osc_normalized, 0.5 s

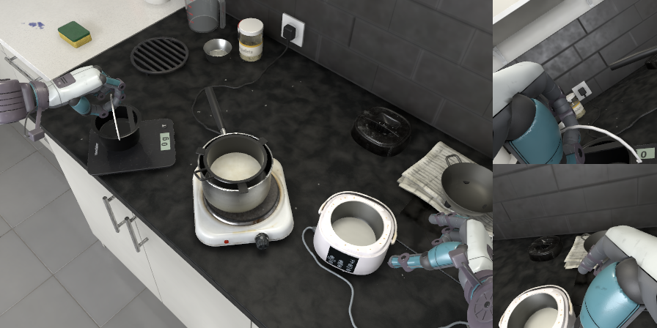R 914 -397 187, 5 70 -72, 100 -6 1, 73, tips 21 -5 153, 21 121 155, 8 54 93. L 775 321 155, 56 -10 -83, -82 13 -56, 0, tips 24 -50 133, 29 -63 135, 9 -56 79. Camera 386 -456 930, 46 43 -78, 68 -73 0

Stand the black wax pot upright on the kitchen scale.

[0.000, 0.000, 0.000, 0.000, 0.000, 0.000, -0.22, 0.000, 0.000, 0.000, 0.000, 0.000, 0.000, 0.000, 0.000, 0.000, 0.003, 0.001, -0.125, 0.000, 0.000, 0.000, 0.99, 0.000, 0.000, 0.000, 0.000, 0.000, 0.000, 0.000, 0.000, 0.000]
